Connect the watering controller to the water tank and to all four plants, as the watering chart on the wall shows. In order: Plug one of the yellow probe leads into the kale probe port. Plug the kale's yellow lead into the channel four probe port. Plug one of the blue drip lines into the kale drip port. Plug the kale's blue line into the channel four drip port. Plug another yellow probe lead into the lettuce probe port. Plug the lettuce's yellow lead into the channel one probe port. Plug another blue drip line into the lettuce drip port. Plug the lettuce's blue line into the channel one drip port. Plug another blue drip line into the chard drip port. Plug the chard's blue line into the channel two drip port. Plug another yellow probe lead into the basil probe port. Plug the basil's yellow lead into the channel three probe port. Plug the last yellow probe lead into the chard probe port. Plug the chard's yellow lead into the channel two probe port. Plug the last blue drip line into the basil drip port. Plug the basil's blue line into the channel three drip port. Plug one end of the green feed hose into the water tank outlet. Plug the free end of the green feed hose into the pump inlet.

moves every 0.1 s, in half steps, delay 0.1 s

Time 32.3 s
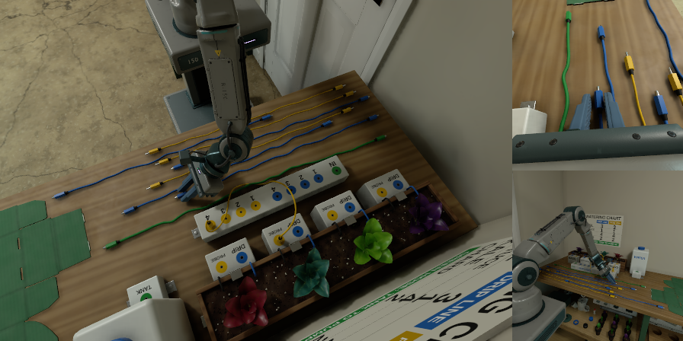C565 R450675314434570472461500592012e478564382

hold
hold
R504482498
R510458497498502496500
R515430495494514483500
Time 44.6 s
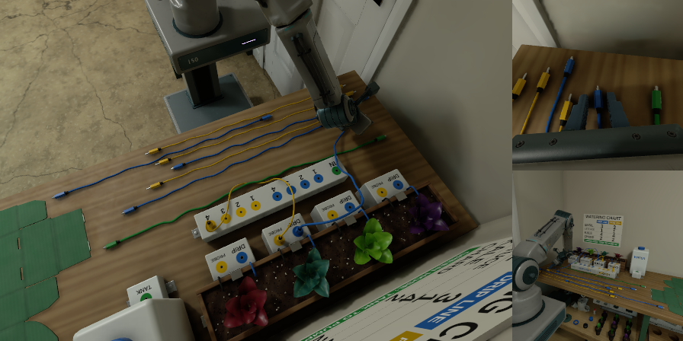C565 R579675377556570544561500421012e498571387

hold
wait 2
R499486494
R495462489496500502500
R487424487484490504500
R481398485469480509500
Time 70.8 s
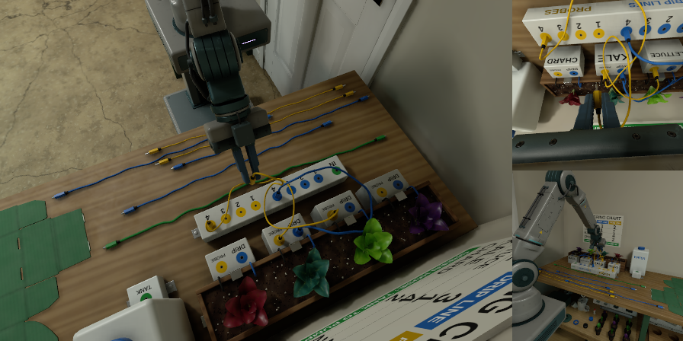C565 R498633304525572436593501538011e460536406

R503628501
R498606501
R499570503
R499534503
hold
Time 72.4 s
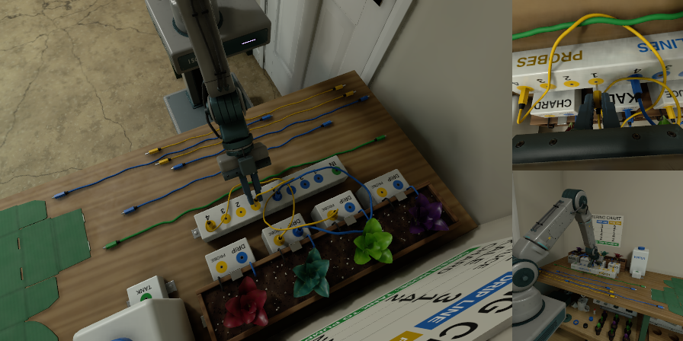C565 R499660304526571434593500536011e463548391

R500512500
R500512500
R501516502
R501518502
R501520502
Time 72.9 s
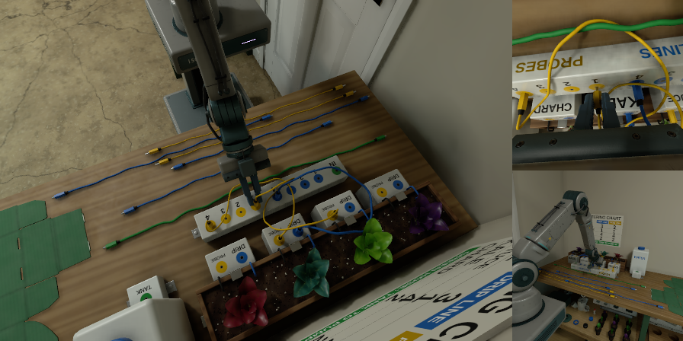C565 R499662304526570433593500536011e463550389

R501520502
R500524500
R500526500
R500526500
R500502500501500502500
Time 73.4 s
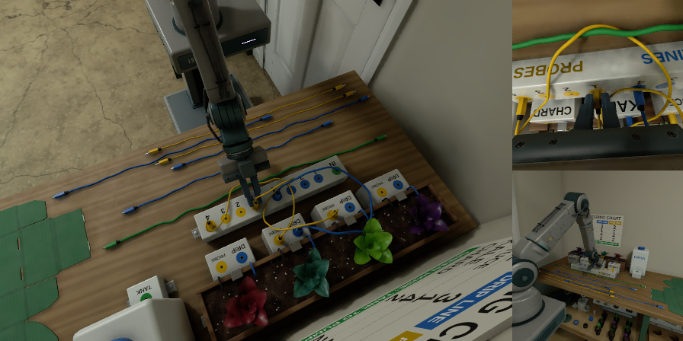C565 R499663304526569433593500536011e463551388

R500502500503500501500
hold
hold
hold
hold
R501502502503500501515
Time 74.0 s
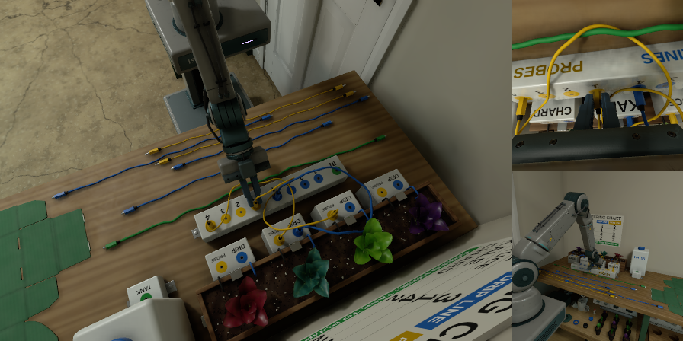C565 R499663304526570433593500536011e463551388

hold
hold
hold
R498494505
R492476520
R485450537
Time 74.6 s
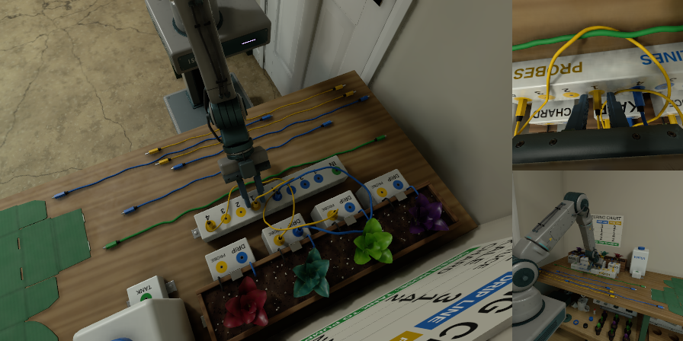C565 R499663305526571434593500536026e462549390

R481414546
R482390548502500499500
R485378537507504496500
R490378525515512495500
R498384514529520490500
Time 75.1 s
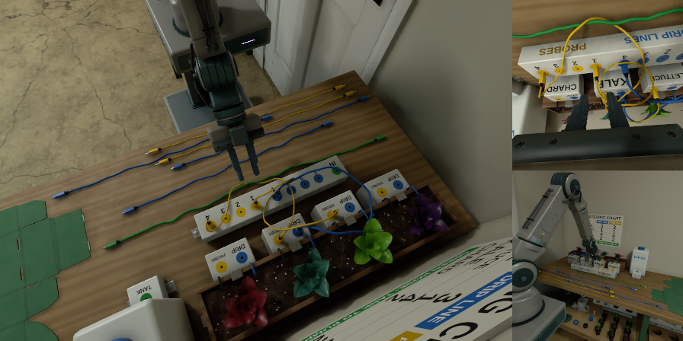C565 R495639315525572436594498534026e457532412

R510392520539526485500
R520404530543530483500
R537422546544530485500
R555456564544530485500
R564492573544532485500
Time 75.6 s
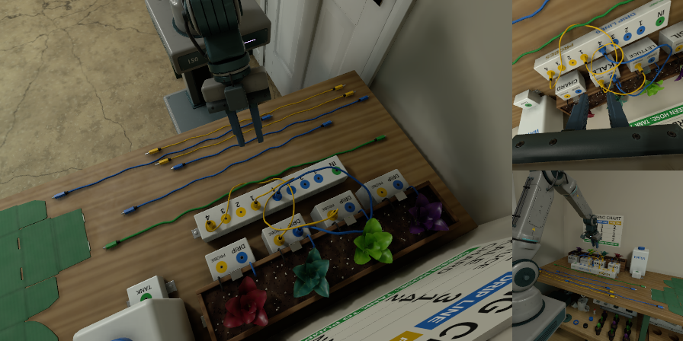C565 R500615324523587457597478507026e462527425

R569522575546532484500
R568536573543530483500
R568542571543530483500
R566542572543530483500
R567544569544530485500
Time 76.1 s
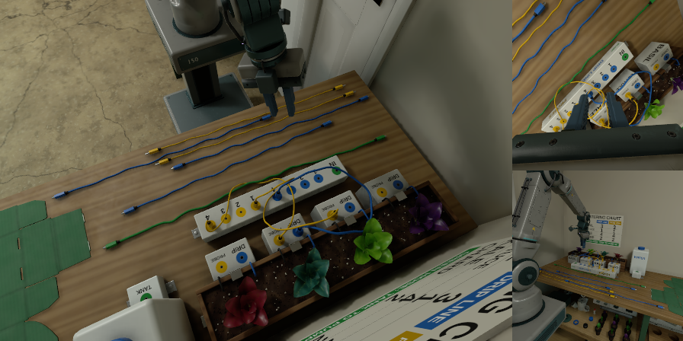C565 R517621343528595485590469469026e467528422

R563548567543530483500
R561554563543530483500
R556562557543530483500
R550572551543530483500
R544580543543530483500
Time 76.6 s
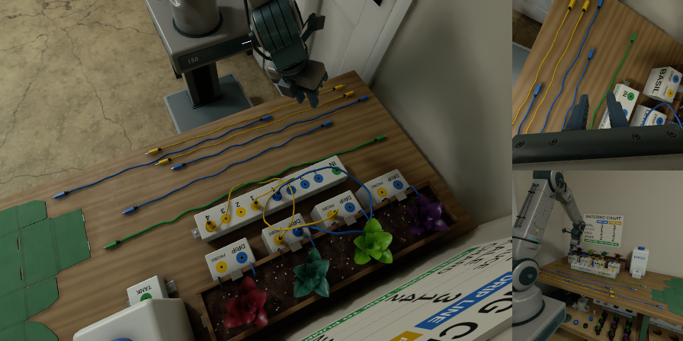C565 R533635359541590512572475435026e472534413

R538588535543530483500
R531594525543530483500
R524598517543530483500
R516594510537528485500
R510578506522518491500
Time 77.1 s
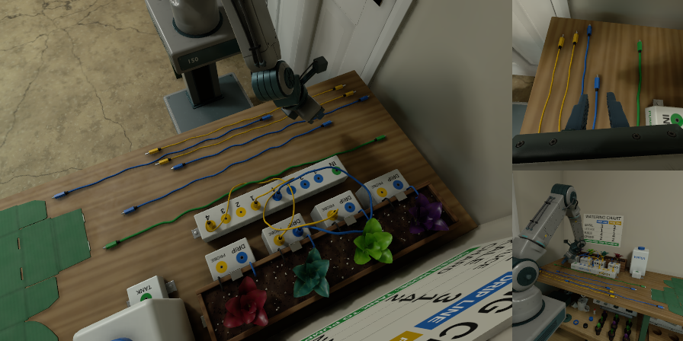C565 R541658366560575530549496413026e473550392

R506554504
R504526503
R500508500500500500500
R500500500
hold
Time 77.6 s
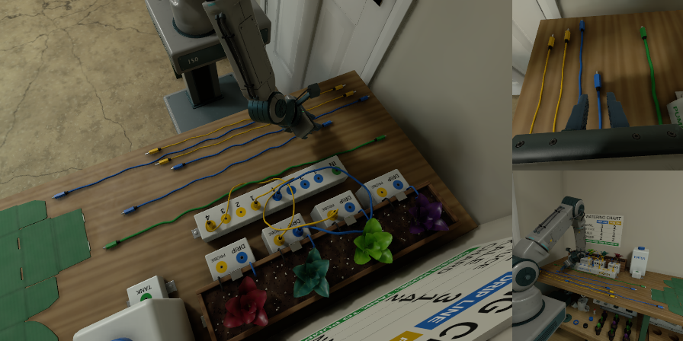C565 R543668367563571531544500410026e473555387

R503500501
R513502507
R524506512
R535510516500502500500
R538512517
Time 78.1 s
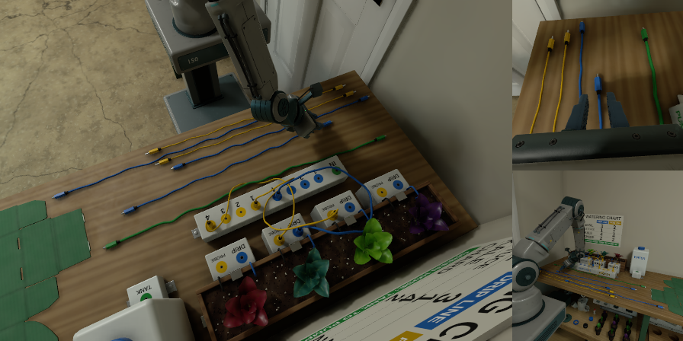C565 R546669368563571531544500410026e475556387

R535518516
R528524515
R515524508
R506522504
R502518499
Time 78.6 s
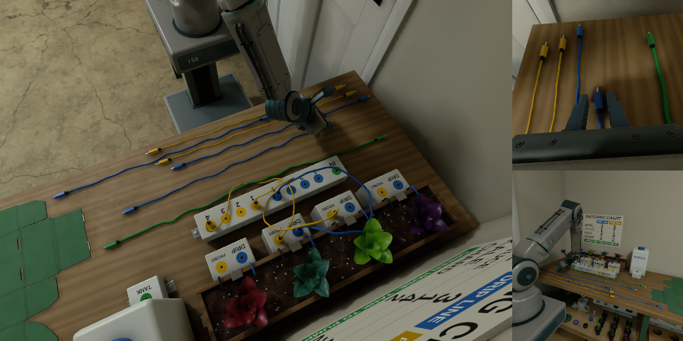C565 R553674371563571531543500410026e479560385

R500514500
hold
R498506501500500500503
R498506501500500500474
hold
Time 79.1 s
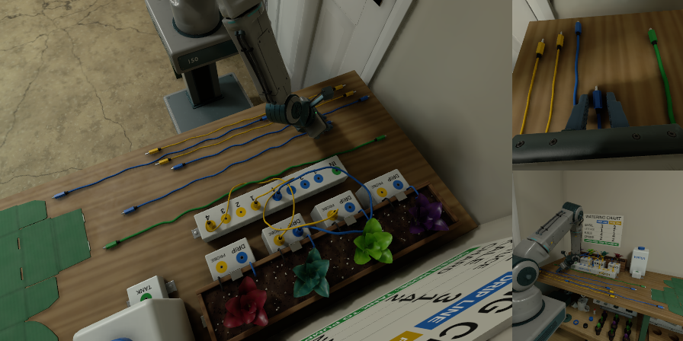C565 R553675371564570531543500410028e478561384

hold
hold
hold
hold
R503484492
R503462485496500500500
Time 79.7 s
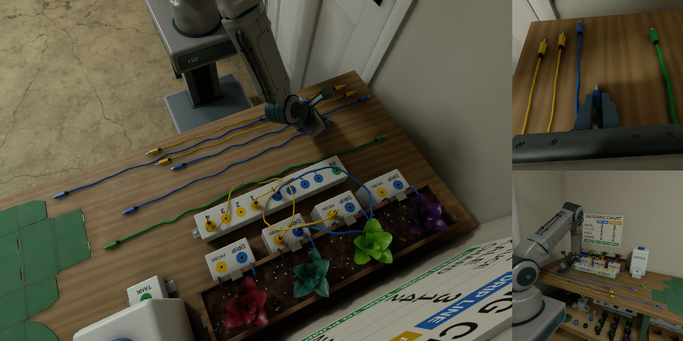C565 R553675372564570531544501410011e478561384

R503434483482488505500
R500418482467476510500
R502410481460468514500
R501412479458468515500
R501414475458468515500
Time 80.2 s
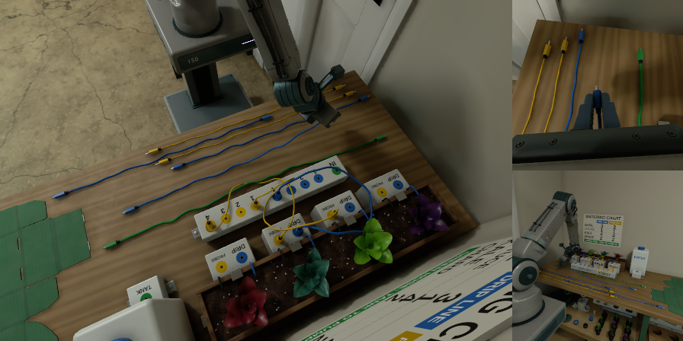C565 R553657367554581524558484420011e481545400

R500416473456468515500
R501420466456468515500
R502424459456468515500
R502430447458468515500
R502436438458468515500
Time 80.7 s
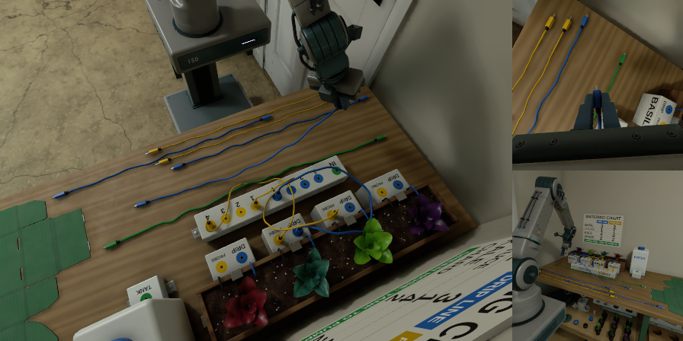C565 R553637358538592503581468450011e483537414

R500446430455468514500
R502454425455468514500
R502464420455468514500
R504470415456468515500
R503474413456468515500
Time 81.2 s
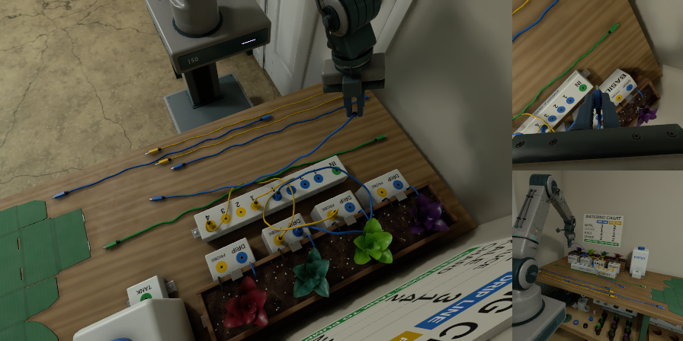C565 R554624339529593477594467489011e486537416

R503474413457468513500
R502478411457468513500
R501482410455468514500
R504494411455468514500
R503512413457468513500
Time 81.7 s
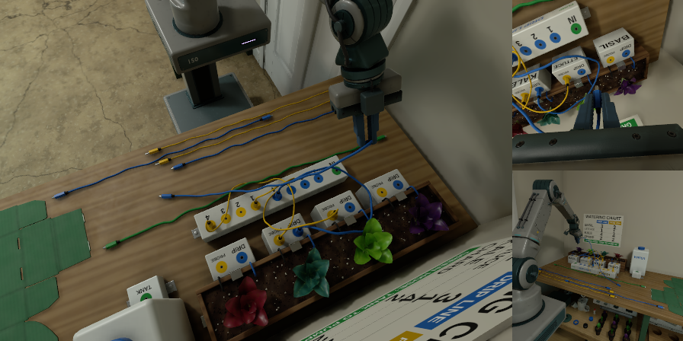C565 R554619316528583451595483527011e489542411

R501546423462472510500
R501578436469478509500
R503608462482488505500
R501622484
R498604496
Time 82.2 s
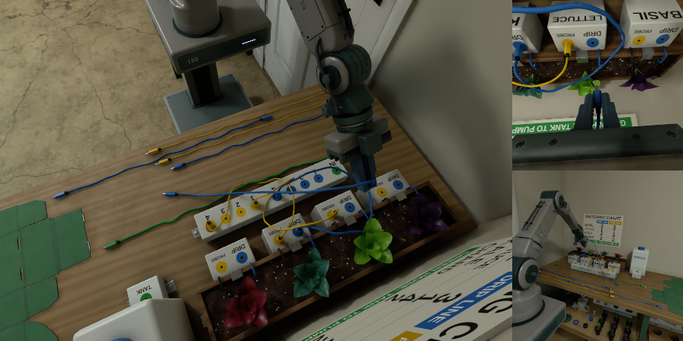C565 R555636300533571438588500547011e496553401

R498572501500500500500
R499534503
R499514503
hold
hold
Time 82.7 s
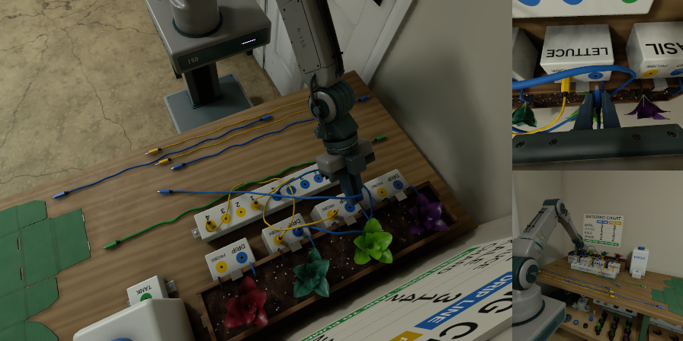C565 R555649300533571438588500547011e499557399

hold
hold
R500500500
R499506498
R499510498
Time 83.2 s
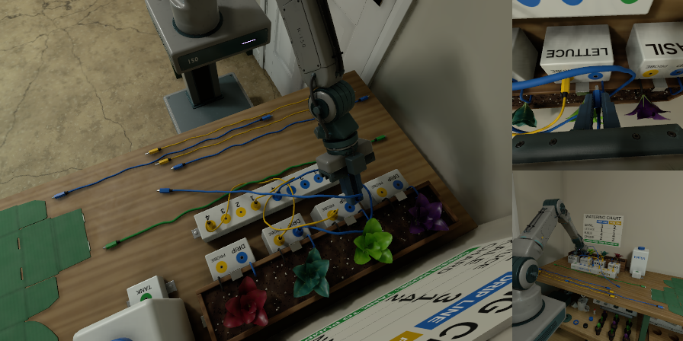C565 R555649300533571438588500547011e499557399

R497512499
R498512501
R498512501
R500512500
R500512500
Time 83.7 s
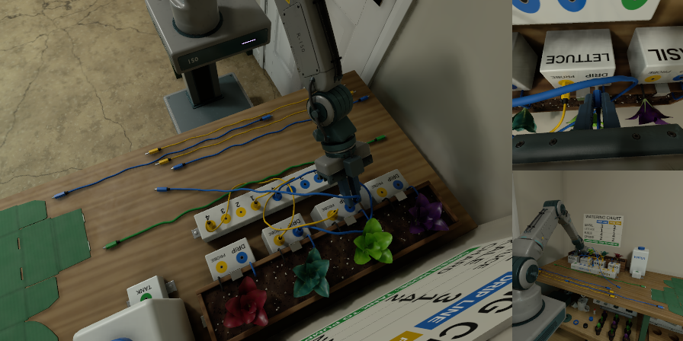C565 R555652300533571438588500547011e500559398

R500512500
R500512500
R498514501
R498516501
R500520500
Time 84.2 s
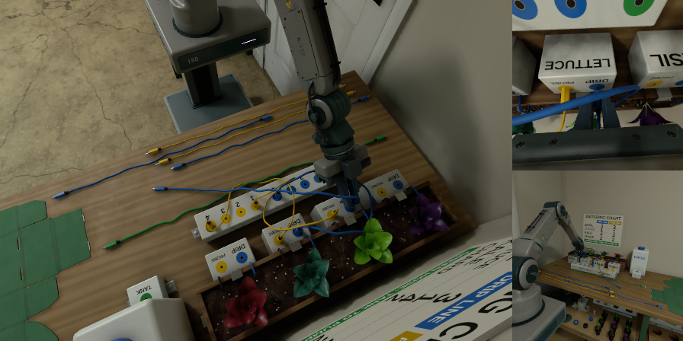C565 R555654300534570437588500547011e501560398

R500522500
R500526500
R500530500
R500532500
R502502499500500500500
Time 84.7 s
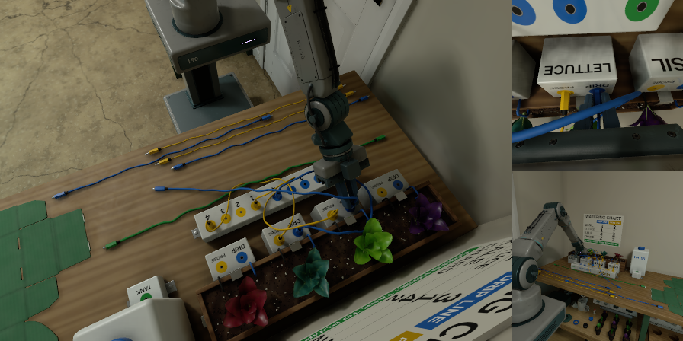C565 R555656300534569436588500547011e502561397

R500502500503500501500
hold
hold
hold
hold
R498502501501500502514
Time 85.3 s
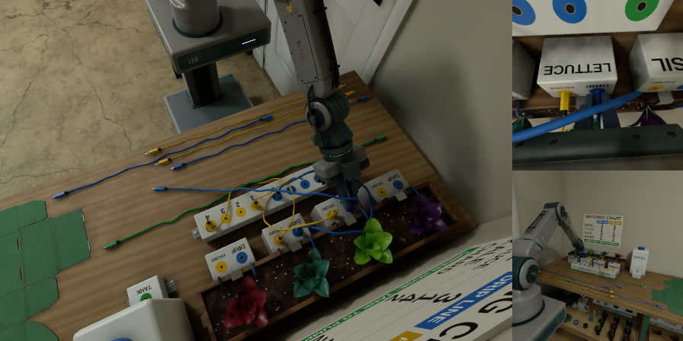C565 R555656300534570437588499547011e501561397

hold
hold
hold
R498498501500500500503
R493484513
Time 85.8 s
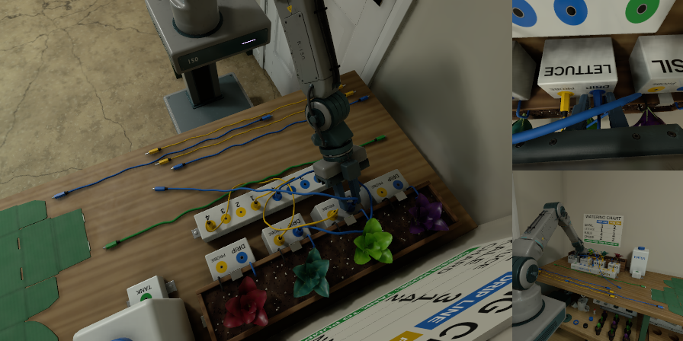C565 R554656300533570437588500547029e501561397

R485462528
R479428542
R474404547
R478388540502498504500
R481382530505496506500
